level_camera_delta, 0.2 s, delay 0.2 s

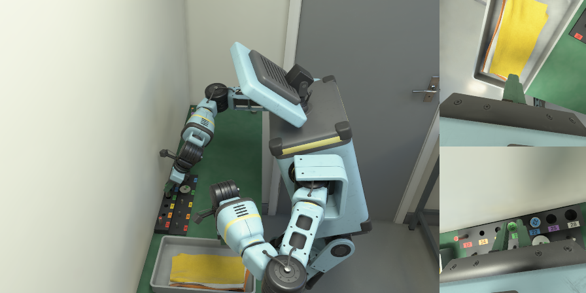R -211 1065 1141, -49 87 4, 9 0 100, 18. L 10 996 815, 0 100 0, -8 0 100, 0. Base. Camera 1148, 0 60 80, 100 0 0

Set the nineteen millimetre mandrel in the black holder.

R500504500500500500482 L500500500 B500500500
